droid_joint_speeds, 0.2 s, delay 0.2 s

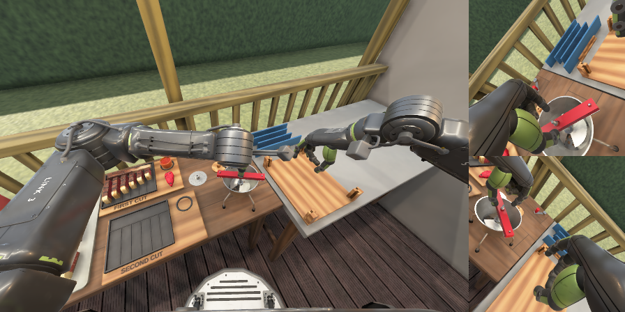R joints 73 73 -57 130 -96 71 -158, 399 -227 215, 0 0 -100, 82 57 0, 27, tips 15 22 124, 21 94 126, 6 33 110, -12 70 122, -28 72 109. L joints 88 15 -85 117 50 -98 92, 422 -31 171, 4 0 -100, -100 9 -4, 19, tips 15 -23 124, 15 -71 125, 6 -43 74, -10 -41 65, -22 -39 60. Torso joints 284. Base. Camera 102 -3 560, 69 -1 -72, -2 -100 0

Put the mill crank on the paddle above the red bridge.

[0.00, 0.00, 0.00, 0.00, 0.00, 0.00, 0.00, 0.73, 0.000, 0.000, 0.000, 0.000, 0.000, 0.000, 0.000, 0.000, 0.000, 0.000, 0.000, 0.000, 0.000, 0.000, 0.000, 0.03, 0.00, 0.05, -0.01, 0.05, -0.03, -0.02, 0.80, 0.000, 0.000, 0.000, 0.000, 0.000, 0.000, 0.000, 0.000, 0.000, 0.000, 0.000, 0.000, 0.000, 0.000, 0.000, 0.000, 0.000, 0.000, 0.00]
